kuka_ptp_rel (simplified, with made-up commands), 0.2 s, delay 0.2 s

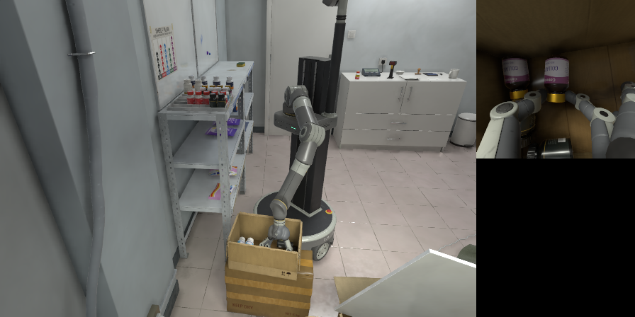R joints -58 98 -24 80 129 29 -15, 504 349 416, 24 25 -94, 48 -87 -11, 31, tips 0 -27 176, 30 119 162, 0 27 178, -30 120 161. Torso joints 738. Base. Camera 1325 1140 1577, -53 -72 -46, -80 60 -3

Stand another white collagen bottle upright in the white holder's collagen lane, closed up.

PTP_REL {A1 5.41, A2 -1.71, A3 6.15, A4 -1.43, A5 -6.45, A6 -7.19, A7 2.91}
GRIP(15.9)
SET_ring({ring_x 0.0, ring_y -3.6, ring_z 1.8})
SET_torso({t1 2.0})
